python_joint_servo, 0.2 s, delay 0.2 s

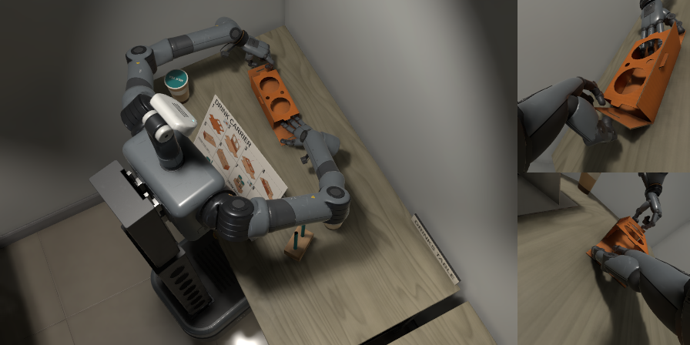R joints 64 40 -90 86 110 -26 -46, 532 13 -25, -1 12 -99, 13 98 12, 49, tips 73 85 86, 34 146 93, 6 156 97, -22 149 91. L joints 32 64 -37 81 104 -48 -50, 621 338 62, 9 -10 -99, -62 77 -14, 14, tips 23 -26 105, 26 -70 109, 6 -44 75, -13 -40 66. Torso joints 700. Base. Camera -148 -685 1792, 24 35 -90, 77 -64 -4
right.servo_j([1.124, 0.690, -1.566, 1.496, 1.922, -0.454, -0.807])
right.gripper.move(0.049)
right.move_thumb(0.073, 0.085, 0.086)
right.move_index(0.034, 0.146, 0.093)
right.move_middle(0.006, 0.156, 0.097)
right.move_ring(-0.022, 0.149, 0.091)
left.servo_j([0.559, 1.118, -0.652, 1.408, 1.819, -0.845, -0.881])
left.gripper.move(0.014)
left.move_thumb(0.023, -0.026, 0.105)
left.move_index(0.026, -0.070, 0.109)
left.move_middle(0.006, -0.044, 0.075)
left.move_ring(-0.013, -0.040, 0.066)
torso.move(0.700)
base.move(0.000, 0.000, 0.000)

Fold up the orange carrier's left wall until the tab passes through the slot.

right.servo_j([1.164, 0.660, -1.652, 1.485, 1.848, -0.406, -0.716])
right.gripper.move(0.054)
right.move_thumb(0.077, 0.079, 0.090)
right.move_middle(0.006, 0.154, 0.100)
right.move_ring(-0.022, 0.148, 0.092)
left.servo_j([0.567, 1.143, -0.704, 1.489, 1.799, -0.790, -0.797])
left.gripper.move(0.015)
left.move_thumb(0.022, -0.025, 0.109)
left.move_middle(0.006, -0.044, 0.074)
left.move_ring(-0.013, -0.041, 0.067)
torso.move(0.698)
